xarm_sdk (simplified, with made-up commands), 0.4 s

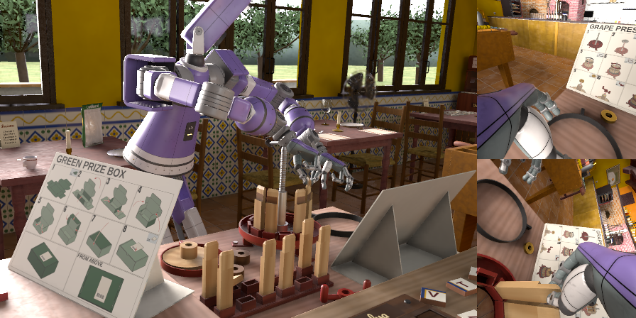R 526 24 215, 39 -41 -82, 70 71 -2, 2, tips 15 36 124, 22 54 125, 7 53 125, -10 33 67. L 502 298 133, 29 -50 -82, -87 -50 0, 68, tips 15 -5 125, 24 -88 125, 6 -88 125, -10 -41 65. Base. Camera 1192 -1328 616, -56 80 -22, 82 58 3
right.set_servo_cartesian([525.9, 24.2, 215.2, -178.4, 34.5, 136.5])
right.set_gripper_position(18)
right.move_thumb(15.5, 36.5, 123.6)
right.move_index(22.0, 54.2, 125.1)
right.move_middle(6.8, 52.7, 125.1)
right.move_ring(-9.6, 32.7, 66.8)
left.set_servo_cartesian([502.3, 298.2, 133.4, 179.9, -35.2, -60.0])
left.set_gripper_position(604)
left.move_thumb(14.7, -5.0, 124.6)
left.move_index(24.0, -88.3, 125.5)
left.move_middle(6.0, -88.3, 125.3)
left.move_ring(-10.0, -40.7, 65.4)
base.move(0.0, 0.0, 0.0)

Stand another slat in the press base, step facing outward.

right.set_servo_cartesian([526.0, 24.0, 197.3, -178.5, 34.5, 136.5])
right.set_gripper_position(0)
right.move_thumb(21.1, 75.6, 101.2)
right.move_index(19.5, 34.7, 115.3)
right.move_middle(3.9, 32.9, 113.1)
right.move_ring(-9.6, 33.5, 66.5)
left.set_servo_cartesian([502.4, 298.2, 133.4, 179.9, -35.2, -60.0])
left.set_gripper_position(605)
left.move_thumb(14.8, -4.6, 124.6)
left.move_index(24.0, -88.4, 125.5)
left.move_middle(6.0, -88.8, 125.3)
left.move_ring(-10.0, -40.8, 65.1)
